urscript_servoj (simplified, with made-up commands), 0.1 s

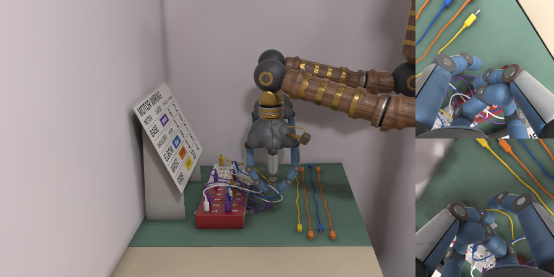R joints -5 2 1 104 -16 -106 -88, 552 -283 117, 0 -27 -96, 5 96 -27, 0, tips 0 8 165, 20 0 179, 0 -25 113, -20 0 179. L joints 3 4 -18 104 2 -106 -72, 552 120 118, 1 -2 -100, -4 100 -2, 0, tips 0 -11 159, 20 0 179, 0 25 113, -20 1 179. Torso joints 604. Base. Camera 522 1474 600, 14 -96 -25, -99 -12 -6
right: servoj([-0.0883, 0.0394, 0.0167, 1.8134, -0.2849, -1.8524, -1.5286])
right: rq_move(255)
right: set_thumb([0.000, 0.008, 0.165])
right: set_index([0.020, 0.000, 0.179])
right: set_middle([0.000, -0.025, 0.113])
right: set_ring([-0.020, 0.000, 0.179])
left: servoj([0.0501, 0.0705, -0.3083, 1.8084, 0.0412, -1.8547, -1.2612])
left: rq_move(255)
left: set_thumb([0.000, -0.011, 0.159])
left: set_index([0.020, 0.000, 0.179])
left: set_middle([0.000, 0.025, 0.113])
left: set_ring([-0.020, 0.001, 0.179])
set_torso([0.604])
set_base([0.000, 0.000, 0.0000])

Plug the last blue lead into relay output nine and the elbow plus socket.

right: servoj([-0.0671, -0.0518, 0.0340, 1.8623, -0.2979, -1.8041, -1.5763])
right: set_thumb([0.000, 0.009, 0.165])
right: set_index([0.019, 0.000, 0.179])
right: set_middle([0.000, -0.026, 0.114])
left: servoj([0.0555, -0.0164, -0.3059, 1.8545, 0.0099, -1.8323, -1.3040])
left: rq_move(254)
left: set_thumb([0.000, -0.012, 0.159])
left: set_index([0.020, 0.000, 0.178])
left: set_middle([0.000, 0.026, 0.113])
left: set_ring([-0.020, 0.000, 0.179])
set_base([0.000, 0.000, 0.0001])
